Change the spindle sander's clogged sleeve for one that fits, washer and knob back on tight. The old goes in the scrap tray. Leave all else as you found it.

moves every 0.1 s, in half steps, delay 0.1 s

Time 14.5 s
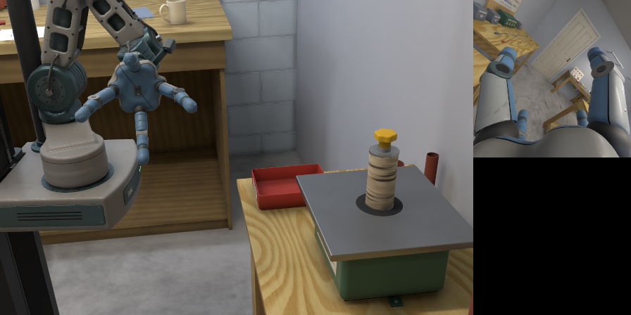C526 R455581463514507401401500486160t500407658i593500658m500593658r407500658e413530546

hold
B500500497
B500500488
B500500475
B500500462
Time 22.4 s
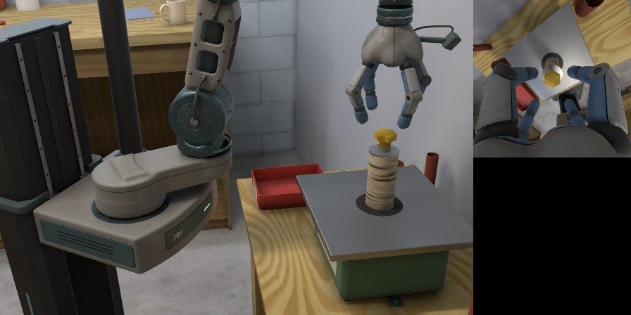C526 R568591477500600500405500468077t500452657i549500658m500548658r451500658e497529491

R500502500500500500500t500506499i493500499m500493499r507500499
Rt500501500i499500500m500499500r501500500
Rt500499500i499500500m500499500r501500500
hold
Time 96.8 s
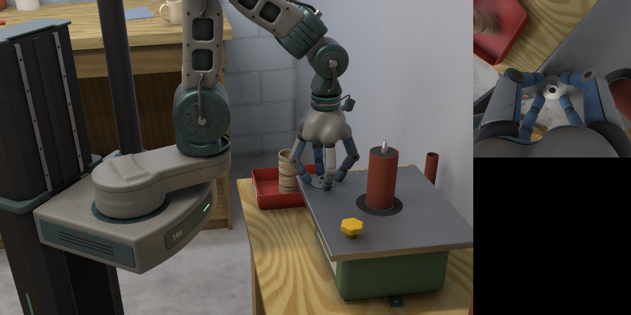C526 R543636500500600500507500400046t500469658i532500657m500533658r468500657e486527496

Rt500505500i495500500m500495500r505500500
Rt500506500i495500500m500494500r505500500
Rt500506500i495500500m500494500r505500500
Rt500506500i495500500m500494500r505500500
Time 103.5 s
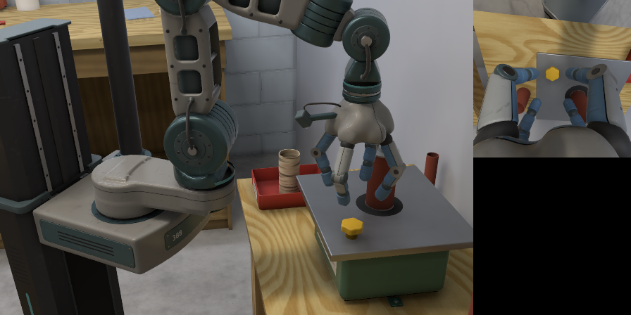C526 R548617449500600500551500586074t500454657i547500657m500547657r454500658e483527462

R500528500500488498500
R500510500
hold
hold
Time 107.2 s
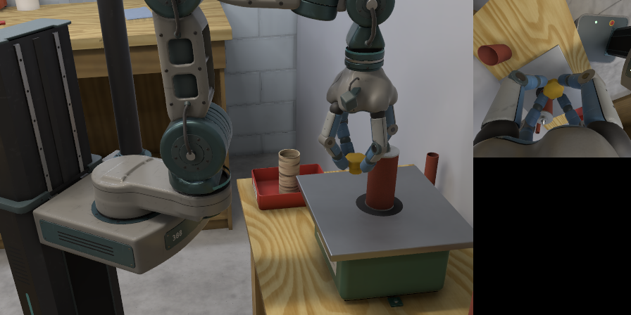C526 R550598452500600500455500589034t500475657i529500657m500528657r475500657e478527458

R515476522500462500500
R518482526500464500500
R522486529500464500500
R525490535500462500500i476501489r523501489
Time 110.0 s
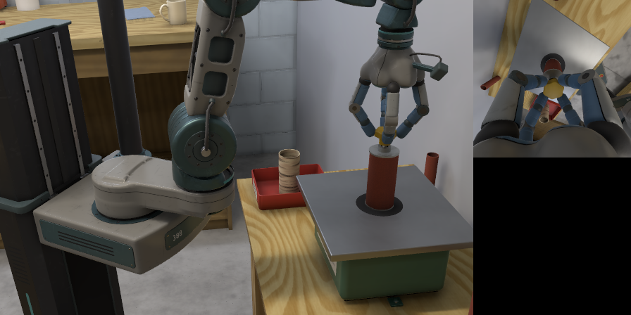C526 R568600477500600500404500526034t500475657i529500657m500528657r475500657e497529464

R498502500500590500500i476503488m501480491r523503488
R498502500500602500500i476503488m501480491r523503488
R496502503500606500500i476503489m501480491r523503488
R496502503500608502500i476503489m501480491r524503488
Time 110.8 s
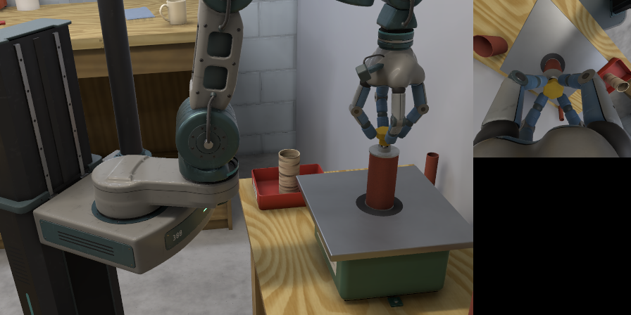C526 R568600476501600500520500598034t500475657i528500657m500528657r475500657e496528470

R499502504500608502500i476503489m501480491r524503488
R499502506500608502500i476503489m501480491r524503488
R499502506500608500500i476504489r524503488
R501502506500608500500i476504489r524504488
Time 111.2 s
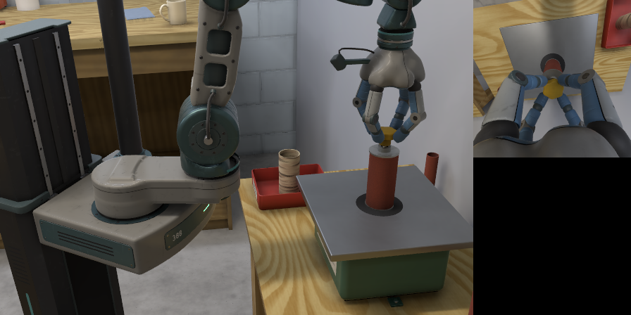C526 R568600476500600500589500545034t500475657i528500657m500528657r475500657e496528474

R501502506500606500500i476504489m501480491r524504488
R501502506500606500500i476504489r524504488
R503502506502608500500i476504489r524504488
R503502506502608500500i476504489r524504488
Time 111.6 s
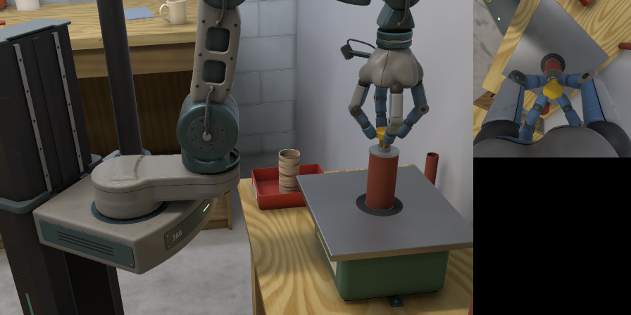C526 R567600476500600500597500478034t500475657i528500657m500528657r475500657e496528478

R503502504500608498500i476504489r524504488
R505502503500608498500i476504489r524504488
R505502503500608500500i476504489r524504488
R504502501500608500500i476504489r524504488
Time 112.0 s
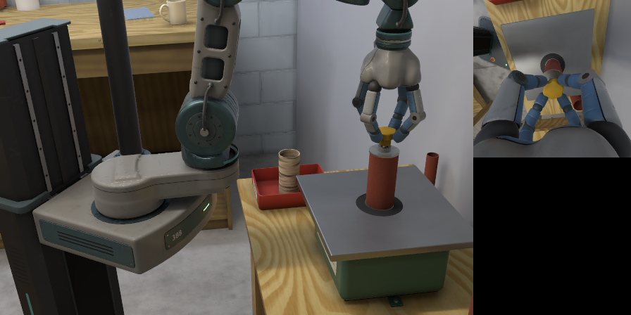C526 R567600477499600500544500410034t500475657i528500657m500528657r475500657e496528482

R504502501500608498500t500515494i476504489r524504488
R504502499500608498500i476504489r524504488
R504502499500608498500i476504489r524504488
R504502499500608498500i476504488r524504487
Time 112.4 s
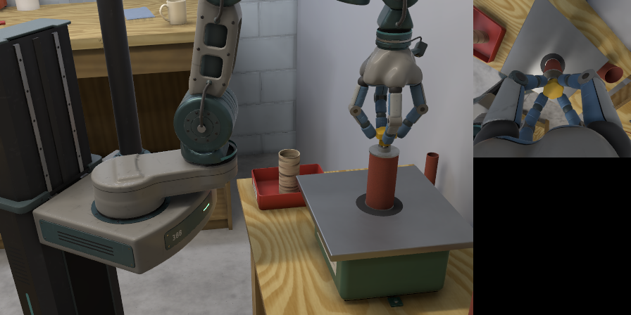C526 R567600477500600500467500406034t500475657i528500657m500528657r475500657e496529485

R504502497500608498500i476504488r524504487
R504502497500606500500i476504488r524504487
R501502496500594500500i476504488r524504488
R501502496500574500500i476504489r524504488
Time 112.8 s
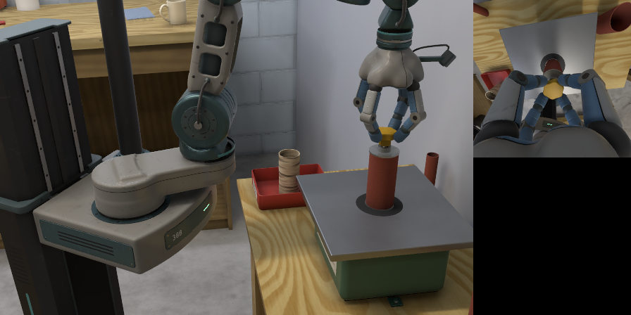C526 R568600477500600500417500445034t500475657i528500657m500528657r475500657e497529488

R499502496500544500500i476504489r524504488
R499502496i476504489r524504488
Ri476504488r524504487
Ri476504488r524504487
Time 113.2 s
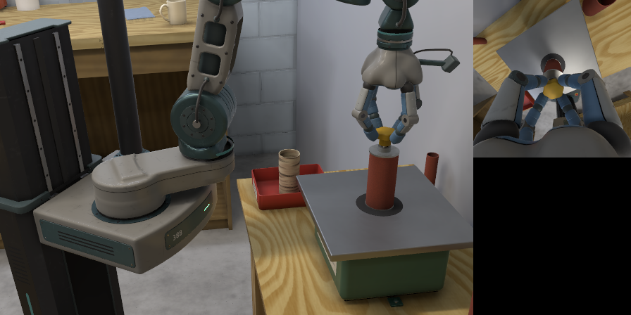C526 R568600477500600500408500461034t500475657i528500657m500528657r475500657e497529489

Rt500511495i482503492m500485494r518503491
R499502496498500500500t500504499i494501498m500495498r506501498
R499502496498498500500t500499500i501500500m500501500r499500500
Rt500497500i503500500m500503500r497500500
R499502496500492500500t500495500i505500500m500505500r495500500
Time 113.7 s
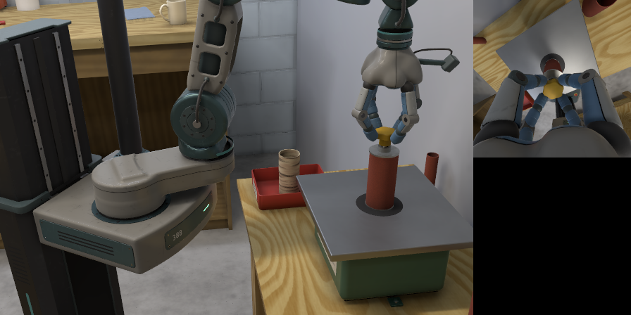C526 R568600477500600500408500460039t500472658i530500657m500530657r473500658e497529489

R499502496500464500500t500492500i507500500m500507500r492500500
R500500498500434500500i503500500m500504501r492500500
R500500500500412500500t500497500m500501501r496500500
R500500500500400500500i499500500e499498494
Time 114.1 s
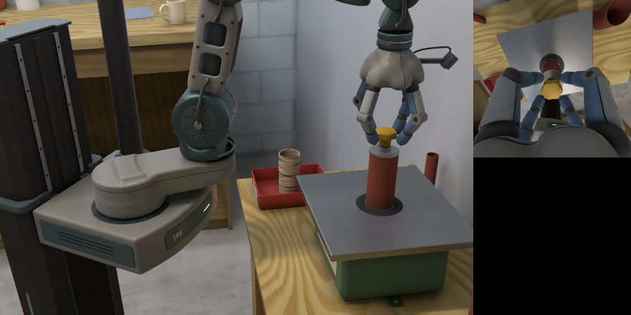C526 R568601476500600500433500426051t500465658i535500657m500535657r465500658e497529487

R500500500500394500500m500499500r501500500
R500500500500394500500
R500500498500394500500
R500498498500394500500
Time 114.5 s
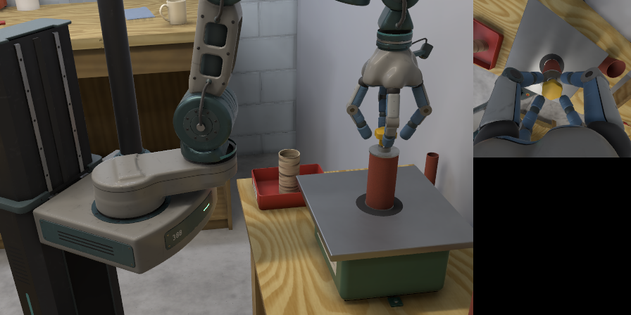C526 R568601476500600500505500400050t500465658i534500657m500535658r466500658e496528485

R500498500500394502500
R500500500500394502500
R500500500500394500500
R500500500500394500500
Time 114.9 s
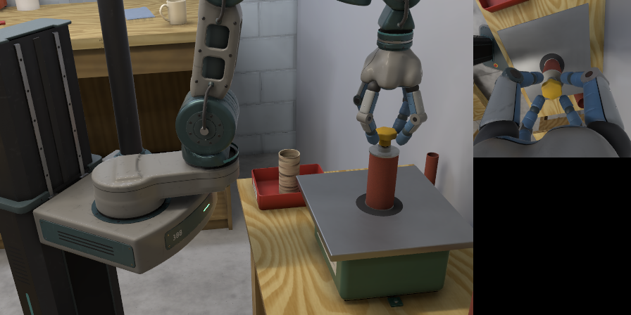C526 R568600477500600500581499441050t500465658i534500657m500534658r466500658e496528481

R500500500500394500500
R500500500500394502500
R500500500500394500500
R500500500500394500500
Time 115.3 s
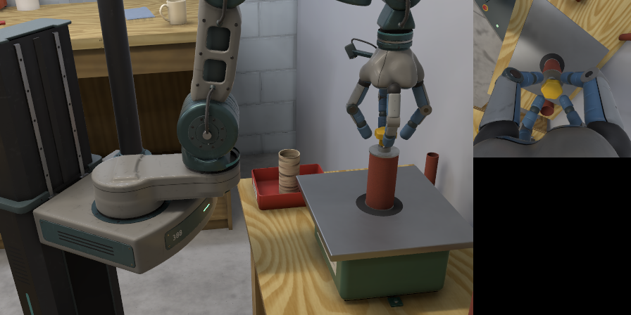C526 R568600477500600500600500507050t500465658i534500657m500534658r466500658e496528477

R500500500500394500500
R500498500500394500500
R500500500500394500500
R500500500500394502500
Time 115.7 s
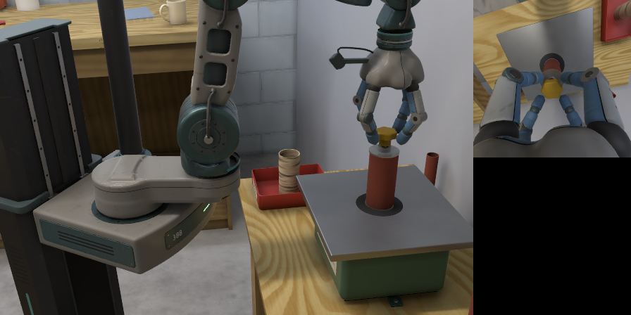C526 R568600477500600500565500576050t500465658i534500657m500534658r466500658e496528473

R500500498500394502500
R500500498500394500500
R500498500500394500500
R500498500500394500500
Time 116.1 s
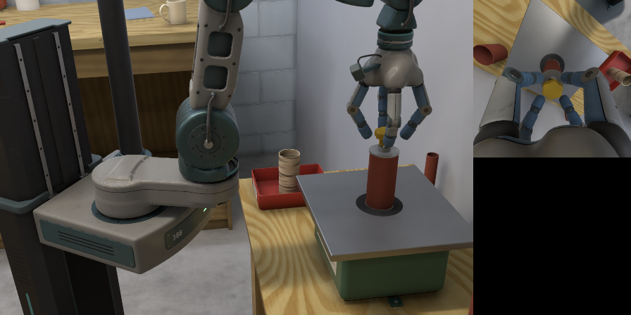C526 R568600476500600500492500600050t500465658i534500657m500534658r466500658e497528469

R500500500500394500500
R500500500500394500500
R500500500500394500500
R500500500500396500500
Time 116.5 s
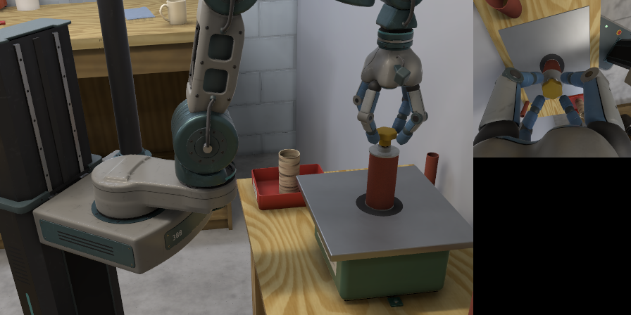C526 R568600477500600499423500564050t500465658i534500657m500534658r466500658e497529465

R500500500502410500500
R500500500502430500500
R500500500500460500500
R500500500500486500500
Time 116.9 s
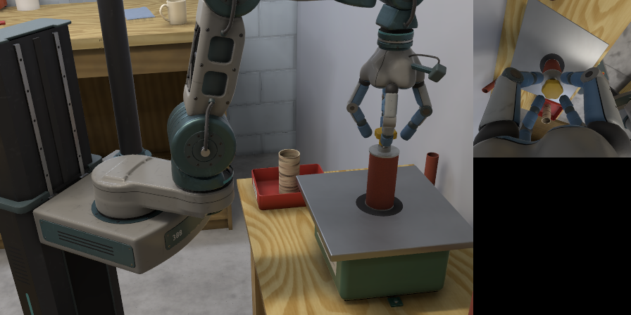C526 R568600477500600500402500518050t500465658i534500657m500534658r466500658e497529463

hold
R500500498
Rt500505500i495500500m500495500r505500500
hold
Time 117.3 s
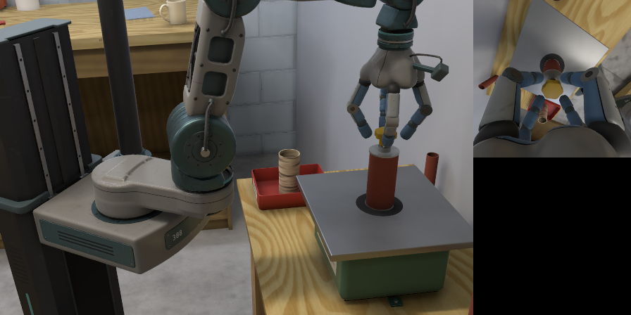C526 R568600477500600500401500517045t500468658i532500657m500532658r468500658e497529463

R500500500500504500500t500505500i495500500m500495500r505500500
Rt500505500i495500500m500495500r505500500
R500500500500504500500t500505500i495500500m500495500r505500500
R500500500500504500500t500503500i499500500m500499500r501500500
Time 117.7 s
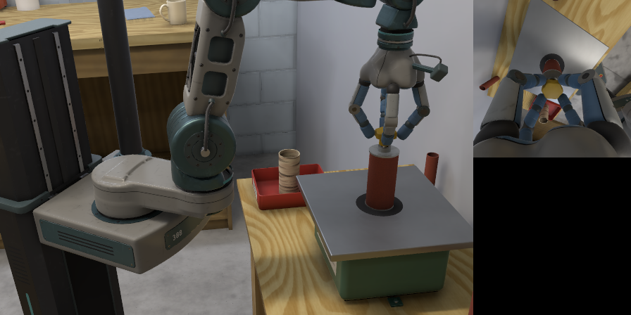C526 R568600476500600500402500520037t500472658i528500658m500529658r472500658e497529463

R500500500500510500500t500505497i492500496m500491496r509500496
R500500500500536500500t500511495i483500493m500482492r518500492
R498500500500564498500t500515493i477500489m500476488r524500488e494498515
R500498500500588498500r523500489
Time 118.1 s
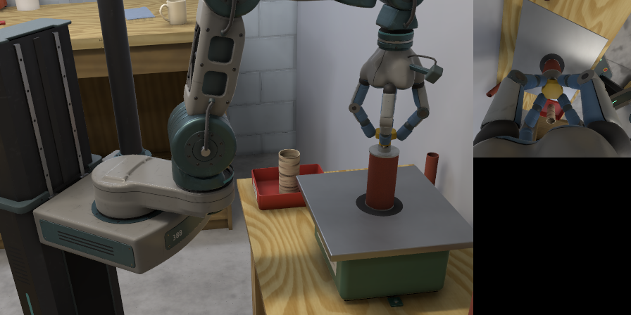C526 R568600476500600500414500551035t500474657i527500657m500527657r473500657e497529465

R500498500500600500500
R500498500500604500500r522500489
R500498500500606500500
R500498500500608500500
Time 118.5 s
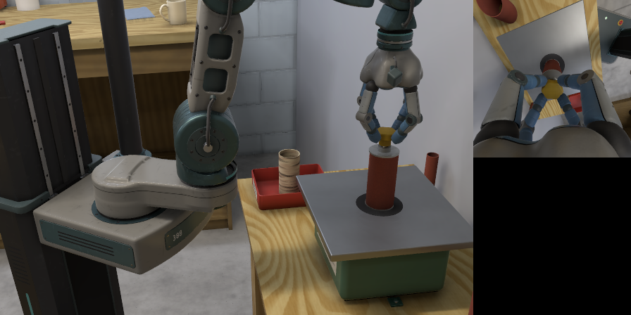C526 R568600476500600500465500594035t500474657i527500657m500527657r473500657e496528468

R500498500500606500500
R500498500500606500500
R500498500500606500500
R500498500500606500500
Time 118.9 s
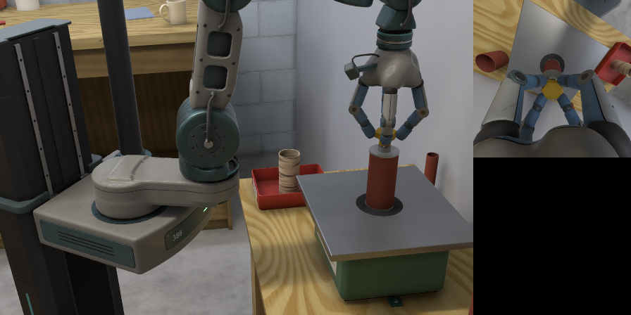C526 R568601476500600500551500586035t500474657i527500657m500527657r473500657e496528471

R500498500500606500500
R500498500500606500500
R500498500500606500500
R500498500500606500500
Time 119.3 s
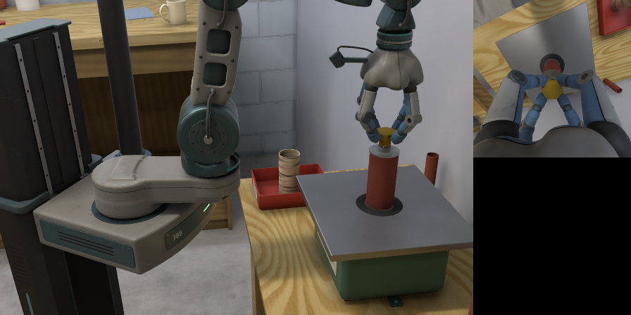C526 R568601476500600500594500534035t500474657i527500657m500527657r473500657e496528475

R502498500500606500500e502500526
R502498500500606500500
R502498500500606500500
R502498500500606500500
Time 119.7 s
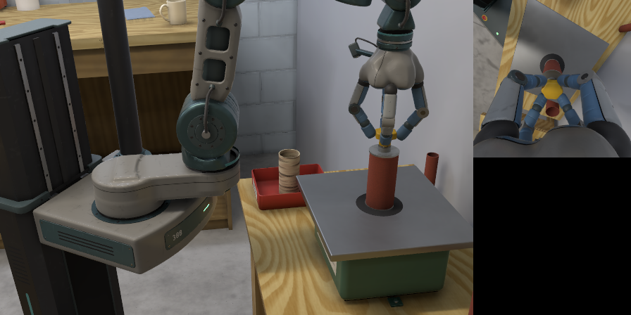C526 R568601477500600500590500457034t500474657i527500657m500527657r473500657e496528480

R500498500500606500500
R500498500500606498500
R500498500500606498500
R502498500500606500500
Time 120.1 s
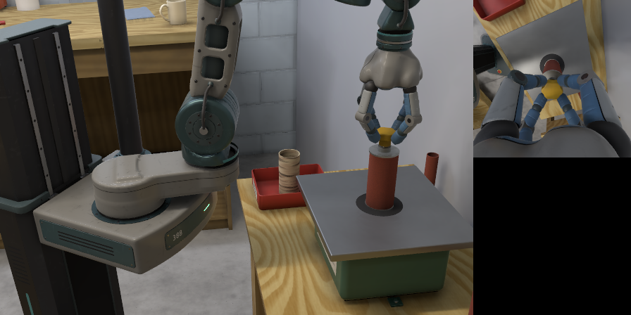C526 R568601477500600500524500403034t500474657i527500657m500527657r473500657e496528483

R502498498500606500500
R500498498500606500500
R500498500500608500500
R500498500500608500500
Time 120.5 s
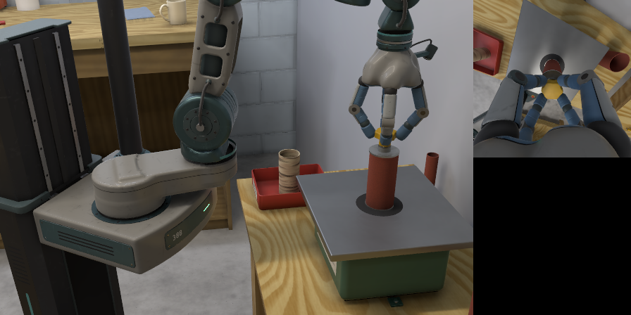C526 R568601477500600500456500410034t500474657i527500657m500527657r473500657e497529487

R500498500500604500500
R500498498500590500500
R500498498500570500500
R500498500498540500500
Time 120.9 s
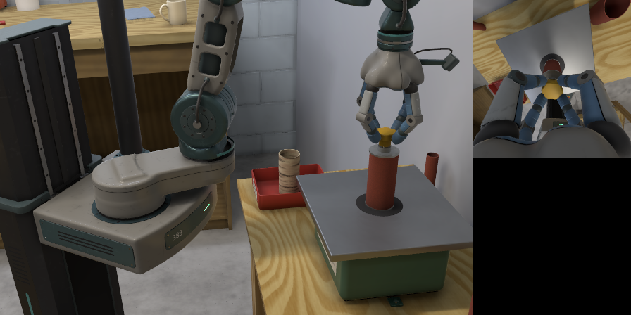C526 R568601477500600500409500459034t500474657i527500657m500527657r473500657e497529489

R500498500498514500500
R500498500500502500500
hold
hold
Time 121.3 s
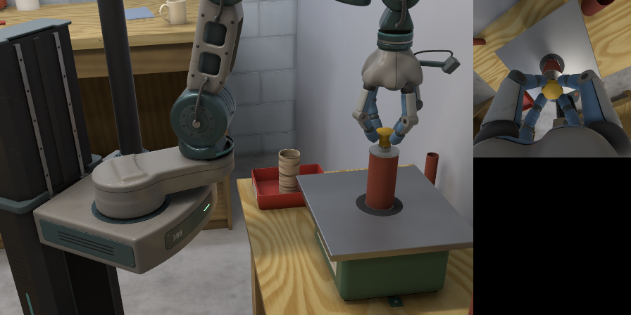C526 R568601477500600500408500462034t500474657i527500657m500527657r473500657e497529489

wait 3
R500496500
hold
hold
Rt500507497i489500495m500488495r512500495
R500496500500498500500t500499500i501500500m500499500r501500500
R500496500500496500500t500498500i502500500m500502500r498500500
R500498500500490500500t500496500i504500500m500504500r496500500
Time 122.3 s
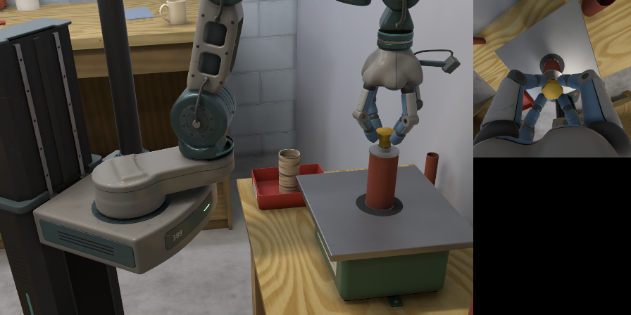C526 R568600477500600500408500460039t500472657i529500657m500530658r471500658e497529489

R500500498500464500500t500494500i505500500m500505500r494500500
R500500498500434500500m500505500r495500500
R498500500500412500500i503500500m500503500
R498500500500400500500
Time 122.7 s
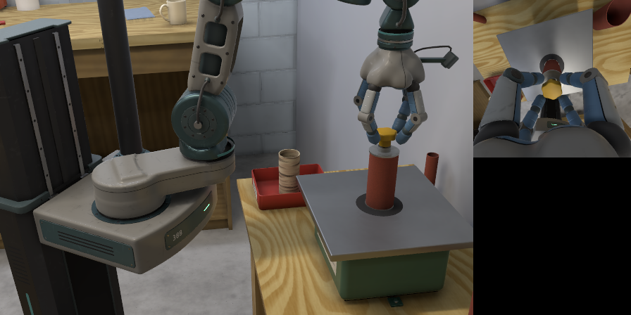C526 R568600477500600500433500426049t500466657i533500657m500534658r466500658e497529488

R500500500500394500500
R500500498500394500500
R500500500500394500500
R500500500500394502500
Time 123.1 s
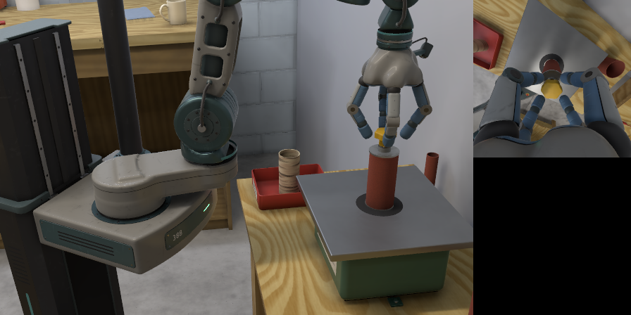C526 R568600477501600499506499400050t500466657i534500657m500534658r466500658e496528484

R500500500500394502500
R500500498500394500500
R498500500500394500500e498498488
R500500500500394502500
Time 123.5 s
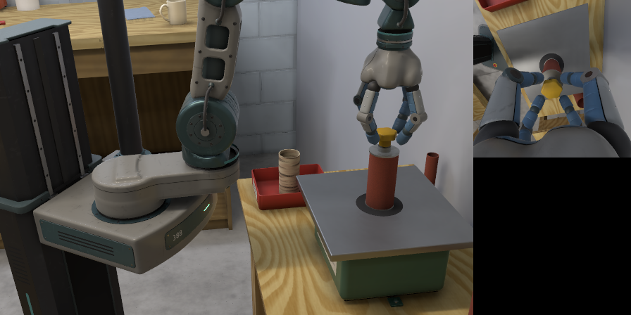C526 R568600477500600499581499442050t500466657i534500657m500534658r466500658e496528481

R500500500500394502500
R500500498500394500500
R500498500500394500500
R500498502500394500500
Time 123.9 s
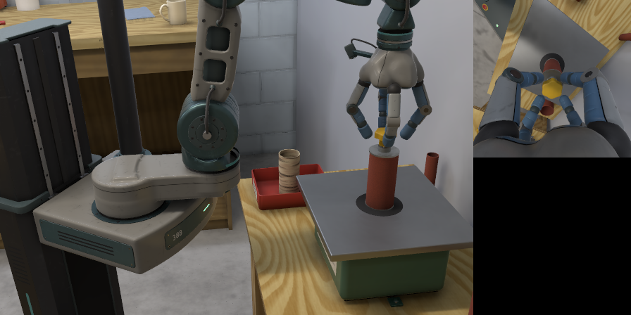C526 R568600476500600499600500507050t500466657i534500657m500534658r466500658e496528477

R500500500500394502500
R500500498500394502500
R500500500500394500500
R500500500500394500500
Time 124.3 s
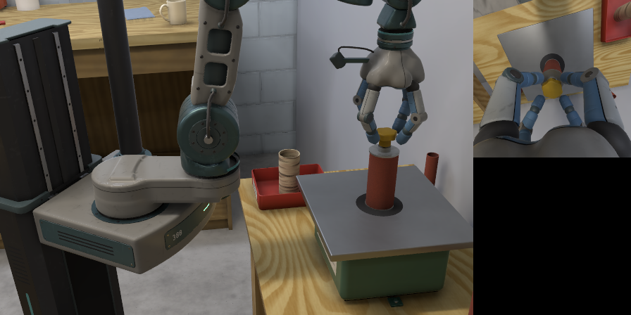C526 R568600477500600500557500582050t500466657i534500657m500534658r466500658e496528473

R500500500500394500500
R500500500500394500500
R500500500500394500500
R500500500500394500500
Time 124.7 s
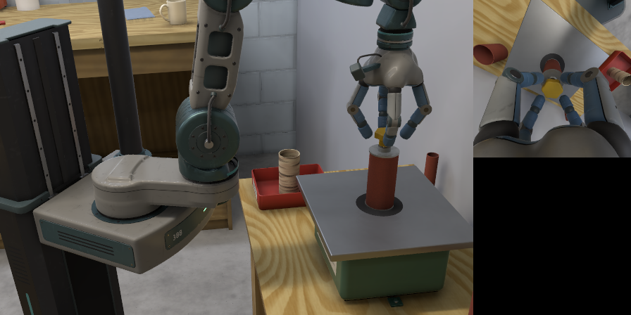C526 R568600477500600500482500598050t500466657i534500657m500534658r466500658e496528469

R500500500500394500500
R500500500500394500500
R498498500500394500500
R500500500500398500500
